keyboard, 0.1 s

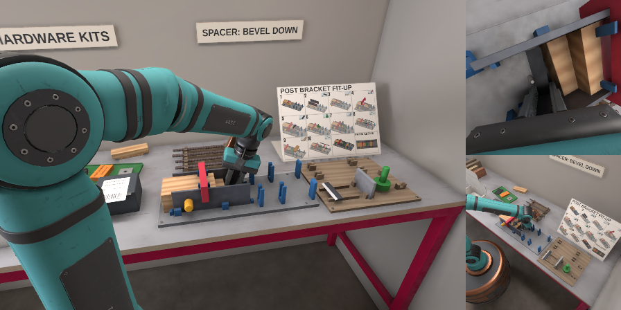R -12 490 677, -31 95 0, -95 -31 -2, 24. Camera 510, -1 49 87, 100 2 0

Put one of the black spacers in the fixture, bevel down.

> z15
